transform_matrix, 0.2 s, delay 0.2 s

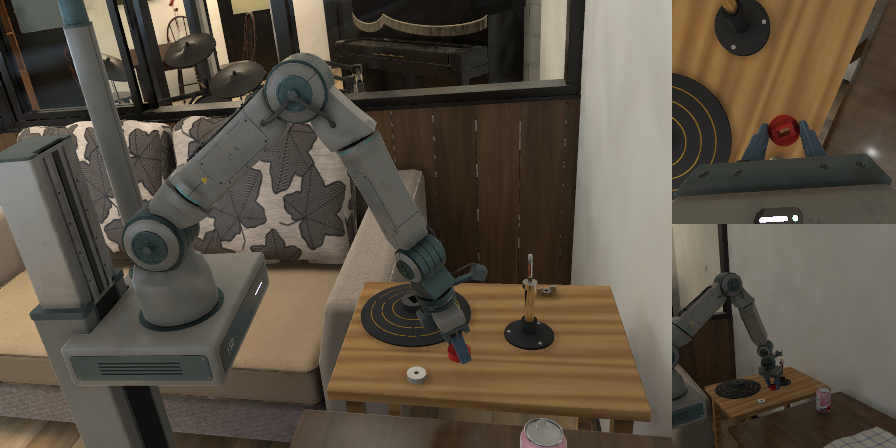R 586 18 803, 26 10 -96, 36 -93 0, 42. Base. Camera 571 -911 1519, -18 89 -42, 98 14 -12
matrix: 0.893 0.364 0.265 0.586 0.349 -0.931 0.102 0.018 0.284 0.002 -0.959 0.803; gripper: 0.042
base: 0.000 0.000 0.000

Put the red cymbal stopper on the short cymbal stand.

matrix: 0.956 0.072 0.285 0.627 0.071 -0.997 0.013 0.068 0.285 0.007 -0.958 0.876; gripper: 0.032
